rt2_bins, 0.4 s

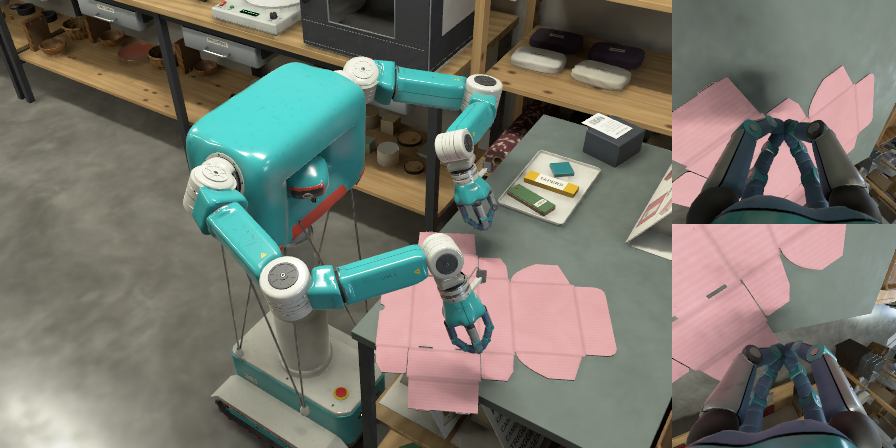R 648 -188 109, 41 -1 -91, 65 -70 30, 0, tips 0 -6 123, 8 0 122, 0 6 123, -8 0 122. L 482 164 91, 42 1 -91, 64 71 30, 1, tips 0 7 123, 8 0 122, 0 -7 123, -8 0 123. Base. Camera 1015 -1046 1206, -48 59 -65, 80 59 -6

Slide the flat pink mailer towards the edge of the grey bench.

0 143 130 117 128 128 128 255 128 128 128 128 128 128 128 128 128 128 128 128 128 128 127 128 128 128 255 128 128 128 127 128 128 128 128 128 128 128 128 128 128 128
